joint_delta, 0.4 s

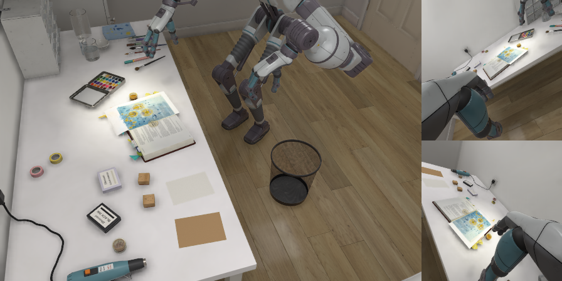R joints 129 30 -85 119 -122 93 -94, 689 38 940, 1 0 -100, 100 0 1, 119, tips 21 -14 152, 30 130 154, 6 130 155. L joints 39 63 23 115 79 -89 -9, 602 511 910, -1 1 -100, -90 44 2, 65, tips 22 -15 153, 30 -100 155, 6 -101 154. Torso joints 290. Camera 1570 1159 1773, -52 -49 -70, -69 72 0

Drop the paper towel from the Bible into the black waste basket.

R493546499541500496496500 L686512270452546539435492t500495500i500506500m500503500
